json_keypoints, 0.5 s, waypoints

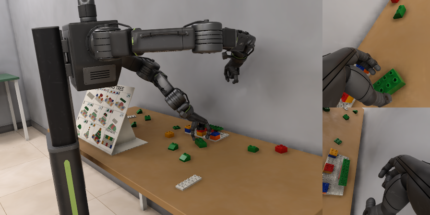R 595 -114 252, 1 0 -100, 17 99 0, 28, tips 13 11 90, 13 67 91, 5 37 62, -8 34 55, -18 33 50. L 447 -99 38, 0 0 -100, -99 15 0, 46, tips 13 -9 105, 20 -67 105, 5 -68 106, -8 -34 56, -17 -33 50. Base. Camera -147 -1202 506, 35 90 -25, 92 -38 -8
{"right": {"points": [594.4, -113.9, 371.8, 591.2, -137.8, 251.8, 599.5, -90.4, 251.8], "thumb": [12.9, 11.4, 90.4], "index": [13.0, 67.4, 91.4], "middle": [5.5, 36.9, 62.4], "ring": [-8.0, 33.7, 55.0], "little": [-17.6, 33.0, 49.8]}, "left": {"points": [446.2, -98.9, 157.5, 414.1, -94.0, 37.4, 479.0, -104.0, 37.6], "thumb": [13.1, -8.8, 104.8], "index": [19.9, -66.6, 105.2], "middle": [5.2, -67.6, 105.6], "ring": [-8.1, -34.0, 55.8], "little": [-17.3, -32.8, 50.1]}, "base": [0.0, 0.0, 0.000]}

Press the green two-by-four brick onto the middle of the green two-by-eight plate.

{"right": {"points": [594.3, -114.0, 371.8, 591.2, -137.9, 251.8, 599.4, -90.4, 251.8], "thumb": [12.5, 11.4, 90.7], "index": [12.7, 67.4, 91.3], "ring": [-8.0, 33.7, 55.1], "little": [-17.5, 32.8, 50.0]}, "left": {"points": [446.3, -98.4, 139.8, 422.8, -94.8, 19.7, 471.0, -102.3, 19.9], "thumb": [13.0, -17.1, 104.8], "index": [19.9, -56.9, 105.2], "middle": [5.2, -56.7, 105.6], "ring": [-9.0, -34.0, 55.4], "little": [-17.9, -32.9, 50.1]}, "base": [0.1, 0.0, 0.000]}
